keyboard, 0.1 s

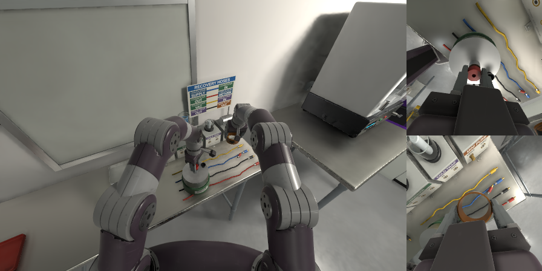R 168 591 630, -1 95 32, 100 0 4, 76. L -42 658 466, 0 100 0, 45 0 89, 30. Base. Camera 817, 0 69 73, 100 0 0

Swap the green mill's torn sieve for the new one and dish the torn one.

R> x10 L> e12 x30
